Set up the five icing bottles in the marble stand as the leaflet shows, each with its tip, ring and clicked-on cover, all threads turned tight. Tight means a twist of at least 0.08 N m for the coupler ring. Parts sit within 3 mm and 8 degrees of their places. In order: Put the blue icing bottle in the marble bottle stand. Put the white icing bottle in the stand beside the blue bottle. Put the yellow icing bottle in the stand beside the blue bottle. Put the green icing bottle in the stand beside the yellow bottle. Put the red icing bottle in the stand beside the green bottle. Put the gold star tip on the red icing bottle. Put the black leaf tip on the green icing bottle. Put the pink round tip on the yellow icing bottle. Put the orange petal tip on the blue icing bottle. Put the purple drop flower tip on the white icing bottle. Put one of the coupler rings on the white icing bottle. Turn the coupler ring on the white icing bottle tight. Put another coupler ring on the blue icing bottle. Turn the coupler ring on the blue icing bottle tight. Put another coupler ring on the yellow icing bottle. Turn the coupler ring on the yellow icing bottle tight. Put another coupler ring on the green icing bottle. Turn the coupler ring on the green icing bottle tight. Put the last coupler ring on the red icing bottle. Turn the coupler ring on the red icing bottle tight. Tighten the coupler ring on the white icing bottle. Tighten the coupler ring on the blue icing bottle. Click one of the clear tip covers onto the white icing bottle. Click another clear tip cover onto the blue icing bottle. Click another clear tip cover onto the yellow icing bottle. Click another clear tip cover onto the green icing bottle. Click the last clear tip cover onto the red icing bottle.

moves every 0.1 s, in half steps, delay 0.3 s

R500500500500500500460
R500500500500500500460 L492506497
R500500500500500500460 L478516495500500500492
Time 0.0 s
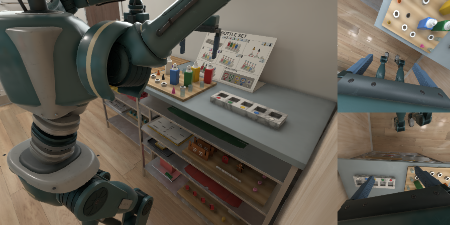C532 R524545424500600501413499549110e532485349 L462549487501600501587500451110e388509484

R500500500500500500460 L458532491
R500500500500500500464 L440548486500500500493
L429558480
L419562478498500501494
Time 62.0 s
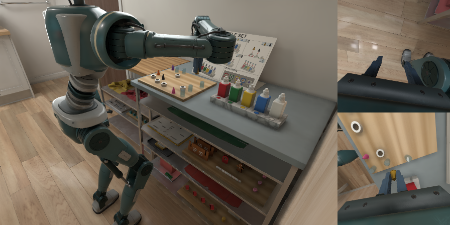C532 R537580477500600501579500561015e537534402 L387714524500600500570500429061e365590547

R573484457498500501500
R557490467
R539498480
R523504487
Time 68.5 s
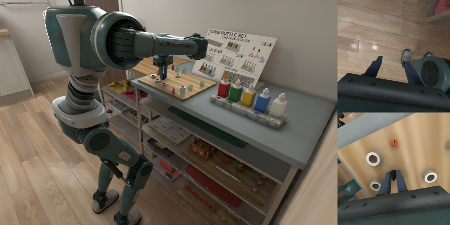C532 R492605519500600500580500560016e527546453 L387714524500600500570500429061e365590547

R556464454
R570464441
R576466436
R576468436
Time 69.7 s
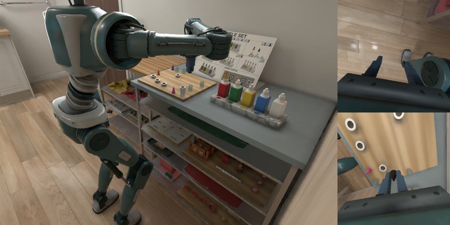C532 R529583489499600501580500560016e538535414 L387714524500600500570500429061e365590547

R579468437
R576470436499498498500
R578470435
R579472437
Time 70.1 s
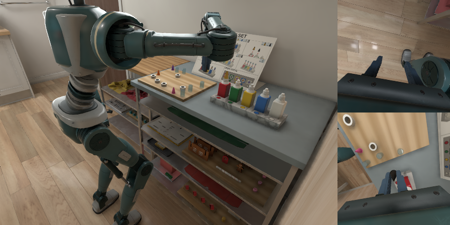C532 R546575474499600501580500560016e537531400 L387713524500600500570500429061e365590547

R575482438
R570496443
R557514451
R538528467
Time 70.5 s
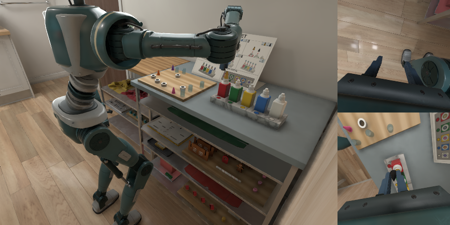C532 R563569460500600501579500561016e535530392 L387714524500600500570500429061e365590547

R519532484
R506526495
R502514499
hold
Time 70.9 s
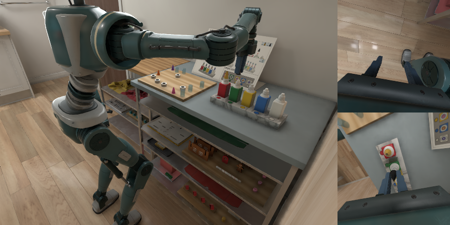C532 R576571450500600501579500561016e534531389 L387713524500600500570500429061e365590547

hold
R498500501
hold
hold
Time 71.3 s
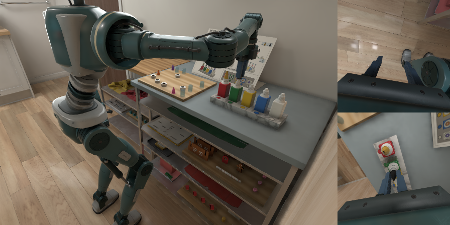C532 R577575449500600501579500561016e534532388 L387713524500600500570500429061e365590547

hold
R498510501
R498518501
R498520501
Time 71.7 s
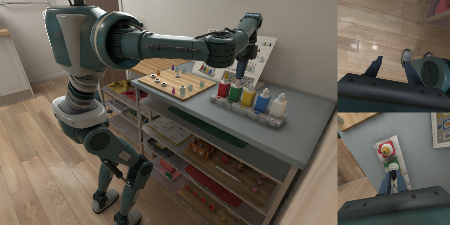C532 R577575449500600501579500561016e534532388 L387714524500600500570500429061e365590547

R500518500500500500512
R500510500
hold
hold
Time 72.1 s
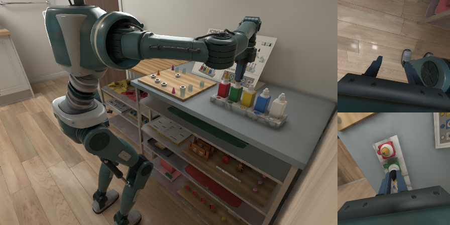C532 R576578449500600501579500561016e534533388 L387713524500600500570500429061e365590547

R500500500
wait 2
R500484500
R498466501
R489454505500508500500
R477454508498516501500e498482501
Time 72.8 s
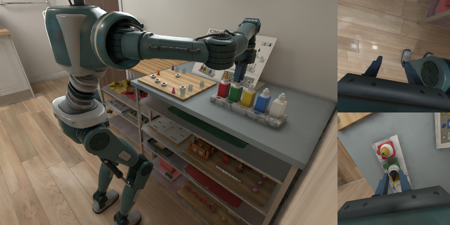C532 R576579449500600501579500561028e534534388 L387714524500600500570500429061e365590547

R452470516500522500500
R430492524500528500500
R414512529500532500500
R406526531501534502500
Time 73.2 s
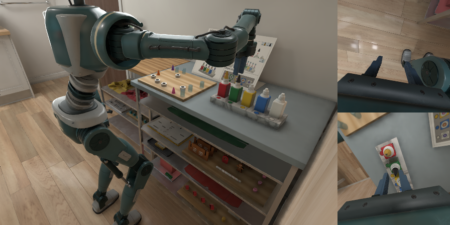C532 R574570450500600500583500556028e534531388 L387714524500600500570500429061e365590547

R404534532501534502500
R404536532501536502500
R409538532501536502500
R407540533500536500500
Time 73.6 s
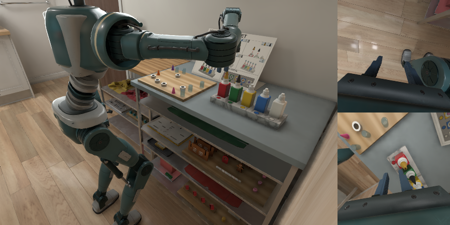C532 R556572456500600500594500535028e533531386 L387713524500600500570500429061e365590547

R406540531500534500500e510504526
R406538531501534502500e512504534
R411536531501536502500e512506541
R412536530501534502500e512512550
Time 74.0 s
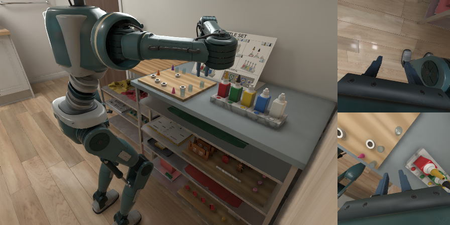C532 R535580463500600500600500509028e534534388 L387713524500600500570500429061e365590547

R424534527501530502500
R440530519500524500500
R463524511500516500500
R479518508501508502500
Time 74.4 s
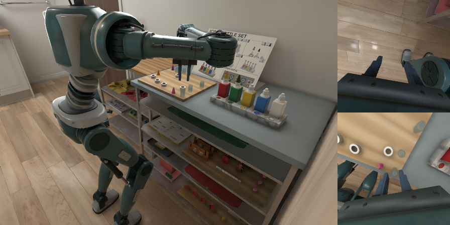C532 R515588470500600500599500483028e536535397 L387713524500600500570500429061e365590547

R491510504
hold
R500500500500500500500
hold
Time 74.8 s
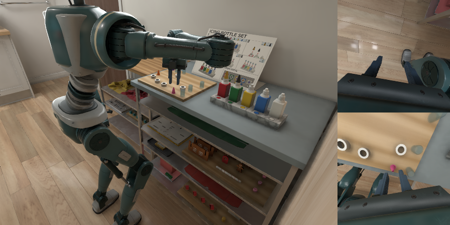C532 R506594473500600500595500470028e537538404 L387714524500600500570500429061e365590547

hold
R502512499
R502524499
R500536500
R500540500
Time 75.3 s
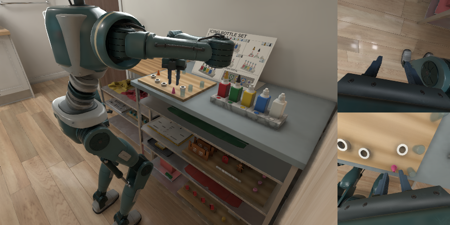C532 R506595473500600501595500470028e537538405 L387714524500600500570500429061e365590547

R500534500
R500522500
R500510500
hold
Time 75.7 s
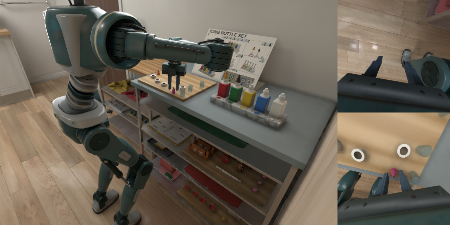C532 R506603473500600500595501470028e537541405 L387714524500600500570500429061e365590547

hold
R499500498500500500484
hold
R500500500
hold
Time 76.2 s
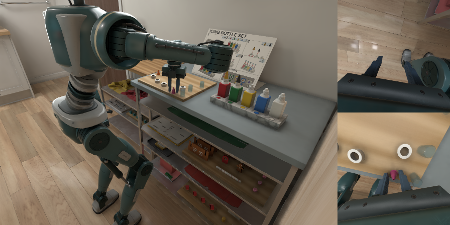C532 R506605473500600500595500470028e537543405 L387713524500600500570500429061e365590547

hold
hold
hold
hold
R500484500
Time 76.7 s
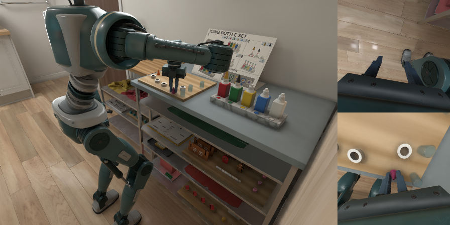C532 R506605473500600500595500470015e537543405 L387714524500600500570500429061e365590547

R502468499
R515454491500502500500
R532448478500504500500
R553452462500506500500
R571460449498506501500
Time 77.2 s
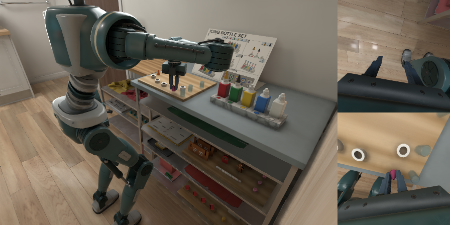C532 R506600473500600501595500470015e537541404 L387714524500600500570500429061e365590547

R579468443498506501500
R581474442499506498500
R583476446499506498500
R584478448500506500500
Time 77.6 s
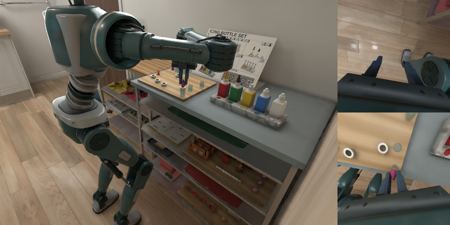C532 R521589462499600500594501466015e533536387 L387714524500600500570500429061e365590547

R587478450500506500500
R589476454499506498500
R591476459497506499500
R593478467497506499500e503492501
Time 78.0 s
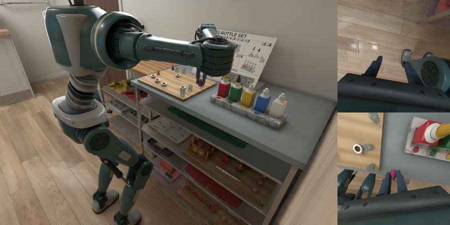C532 R538585451499600501592501462015e529535377 L387714524500600500570500429061e365590547

R596478473499506498500e508490512
R596478479499506498500e512492521 Le501500497
R596478484499506498500
R593480487499506498500
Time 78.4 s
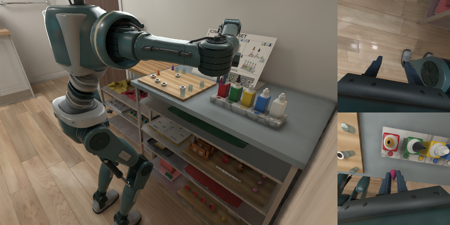C532 R561578442499600500590501457015e528533375 L387713524500600500570500429061e366590546

R583484490
R566490491499504498500
R544498495
R526504499
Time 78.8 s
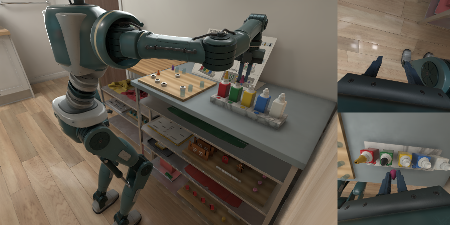C532 R579574439499600501589501454015e531532381 L387714524500600500570500429061e366590546

R512506501
hold
R500500500
hold
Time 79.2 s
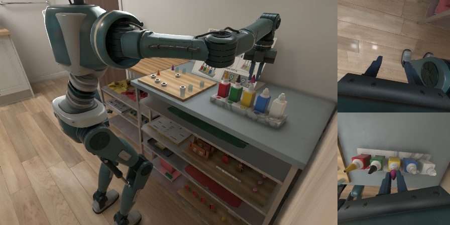C532 R587574438499600500588501452015e533532387 L387714524500600500570500429061e366590546

hold
R500510500
R499522498
R499524498
R500518500500500500513
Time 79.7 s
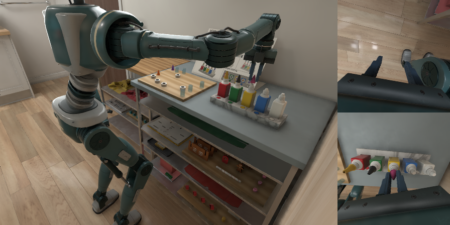C532 R587574438500600500588500452015e533532387 L387714524500600500570500429061e366590546

R500510500
hold
hold
hold
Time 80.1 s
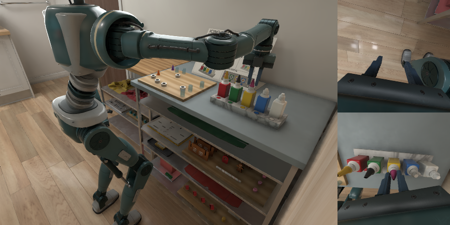C532 R587579438500600500588500452023e533533386 L387713524500600500570500429061e366590546

hold
R500482500
R499464503
R492450511
R479448521
R458462542
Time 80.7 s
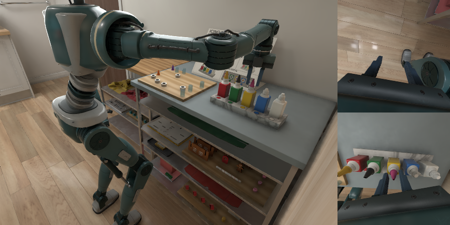C532 R587578437500600500588500452028e533533386 L387713524500600500570500429061e366590546

R439480559e502492510
R427496572e504494514
R423506576e508500521
R423516576e507500525
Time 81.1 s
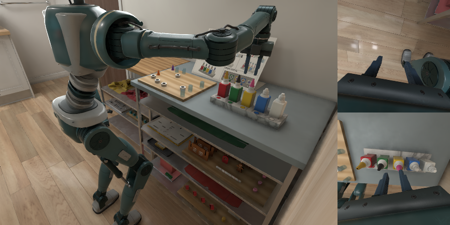C532 R582568442500600500588500452028e534530388 L387713524500600500570500429061e366590546

R423520576
R420520575501502502500
R421520577
R423522576
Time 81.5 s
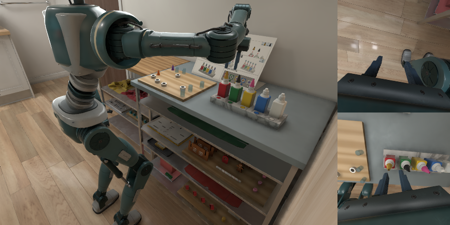C532 R566569459500600500588500452028e535530392 L387713524500600500570500429061e365590546

R421522577
R422520574
R424520573
R423520576e500500575
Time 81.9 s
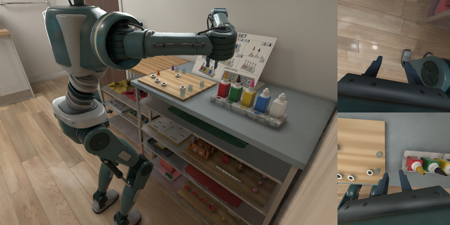C532 R548573476500600500588500452028e537531402 L387713524500600500570500429061e365590547

R423520576
R423518576502500499500
R422520574
R422520574
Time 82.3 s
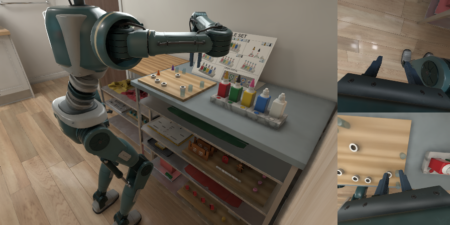C532 R528578495500600500588500452028e538532423 L387713524500600500570500429061e365590547

R425520575
R421522577
R423520576
R424520573
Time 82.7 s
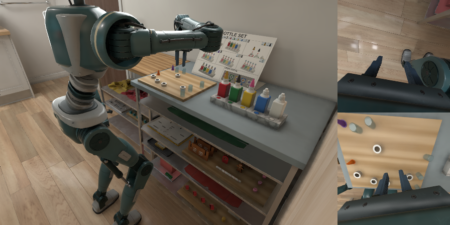C532 R511583511500600500587500452028e533534442 L387713524500600500570500429061e365590546

R426522572
R436526561
R450528548
R472524529503502501500
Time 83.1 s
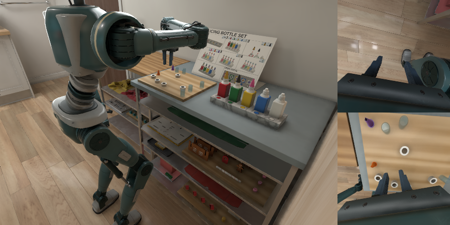C532 R496587526500600500587500452028e525536457 L387713524500600500570500429061e365590546

R486522513
R495514504500500500500
hold
hold
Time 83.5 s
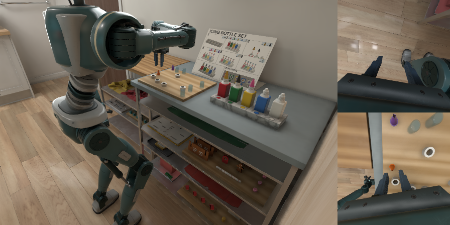C532 R485592537500600500587500451028e516538468 L387714524500600500570500429061e365590546

hold
hold
R500512500
R499526498
R499538498
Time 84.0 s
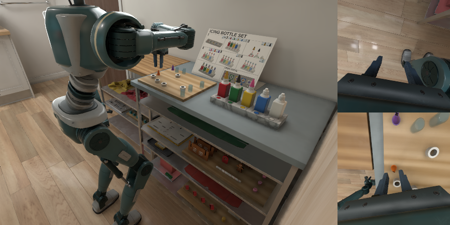C532 R484594537500600500587500451028e515539469 L387713524500600500570500429061e365590546

R499540498
R499534498
R498522501
R498512501
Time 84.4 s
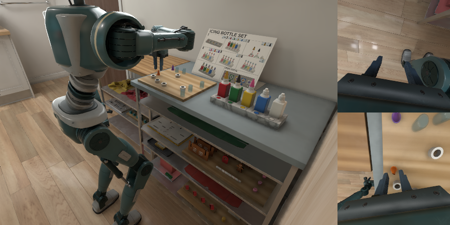C532 R484599537500600500587500451028e515542469 L387713524500600500570500429061e365590546

hold
hold
R502500499500500500484
hold
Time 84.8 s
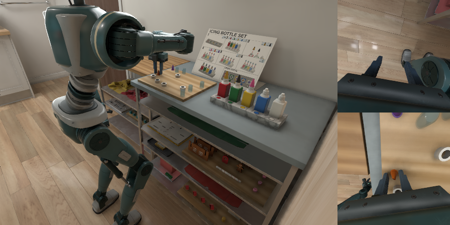C532 R484605537500600500587500451028e515545469 L387714524500600500570500429061e365590546

hold
hold
hold
hold
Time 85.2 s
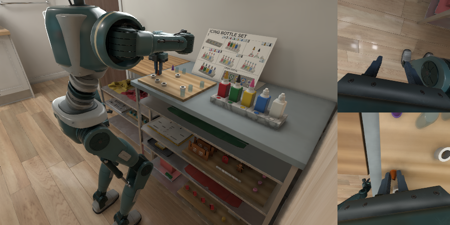C532 R484605537500600500587500451016e515545468 L387713524500600500570500429061e365590546

R500484500
R503470496
R516466482
R531468463
R548470442500502500500
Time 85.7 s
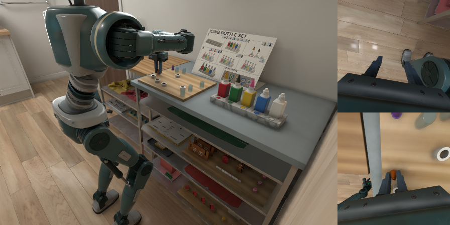C532 R484602537500600500587500451016e515544468 L387714524500600500570500429061e365590546

R558474426
R563476422498502501500
R565476421498502501500
R566478418
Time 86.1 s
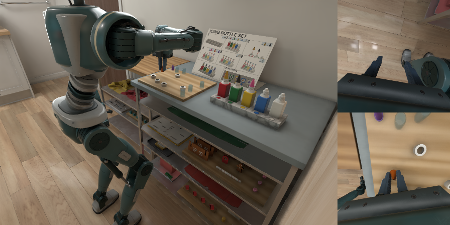C532 R494595525500600501587500450016e526540456 L387714524500600500570500429061e365590546

R566478418498502501500e535482409
R565478421
R565478421500502500500
R566478420
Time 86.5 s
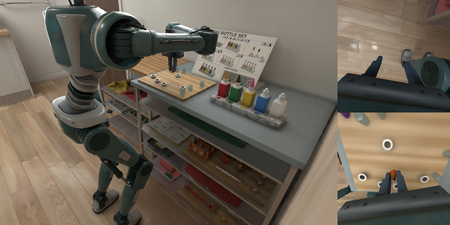C532 R507590509500600501586501449016e533538441 L387714524500600500570500429061e365590546

R567476422
R568476424497502499500
R571478425
R572478427
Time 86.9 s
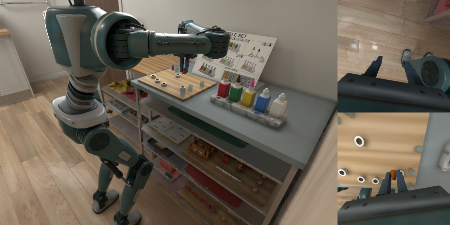C532 R521585491500600501586501448016e538535420 L387713524500600500570500429061e365590547

R572476427500502500500
R573476428
R575478429498502501500e484490443
R576478431e485486454
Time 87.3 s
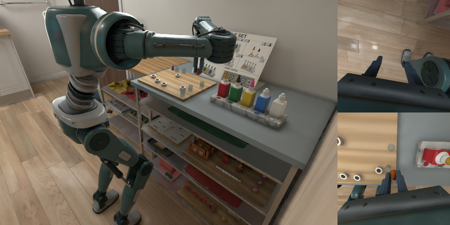C532 R537580475500600501585500447016e537533402 L387714524500600500570500429061e365590547

R579476432499502498500
R580478436
R581478438500502500500
R584478439
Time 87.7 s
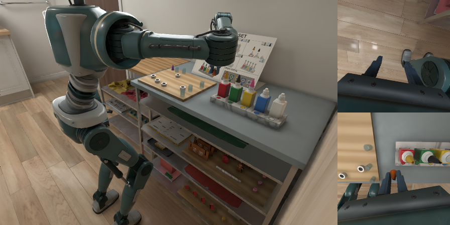C532 R554575459499600500584501446016e534531389 L387714524500600500570500429061e365590546

R584478439499502498500
R584480439
R583482441499502498500
R582492444
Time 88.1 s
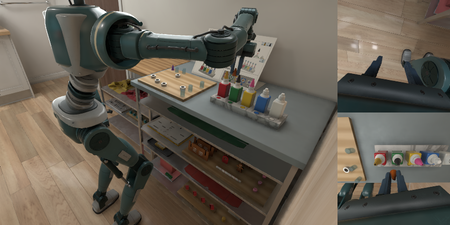C532 R572570445499600501584501445016e532531384 L387714524500600500570500429061e365590546

R577504446499502498500
R562520458
R542534472
R520534486
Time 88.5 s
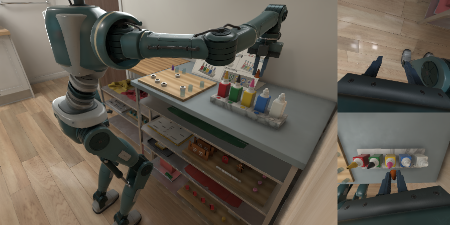C532 R590567432499600501583501444016e533530386 L387714524500600500570500429061e365590546

R507526497
R502514499
hold
hold
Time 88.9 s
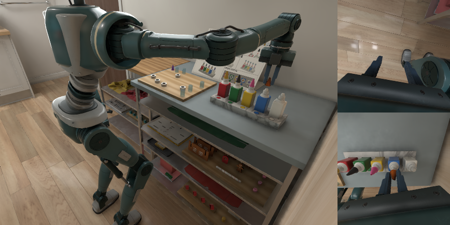C532 R598573426500600501583501444016e534531389 L387713524500600500570500429061e365590546

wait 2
R499510503
R499520503
R500522500
R500520500500500500512
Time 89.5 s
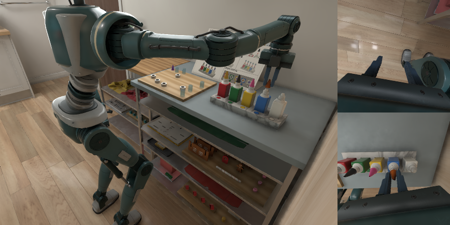C532 R598575426500600501583500444016e534531389 L387714524500600500570500429061e365590546

hold
hold
R500500500
hold
